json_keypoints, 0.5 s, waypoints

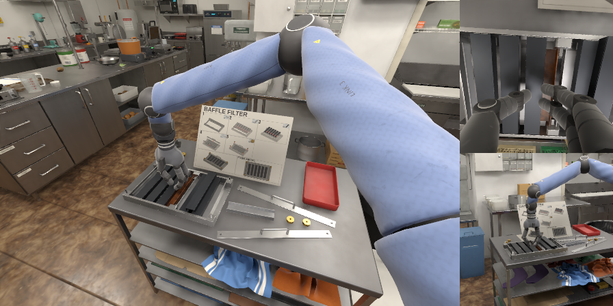R 773 116 55, -1 0 -100, -47 -88 0, 15, tips 0 -21 176, 15 17 177, -15 15 179. Head -9 35. Camera 144 -16 634, 80 -12 -58, -15 -99 0
{"arm": {"points": [774.0, 115.9, 174.7, 781.0, 131.5, 54.7, 764.9, 101.0, 54.8], "thumb": [0.0, -20.8, 176.4], "index": [15.2, 17.4, 176.9], "middle": [-15.2, 15.0, 178.5]}, "head": [-0.154, 0.617]}

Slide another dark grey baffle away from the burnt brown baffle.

{"arm": {"points": [774.0, 116.7, 185.5, 778.4, 125.5, 65.5, 769.0, 107.8, 65.6], "thumb": [0.0, -7.3, 171.6], "index": [15.2, 9.5, 174.6], "middle": [-15.2, 1.6, 173.5]}}
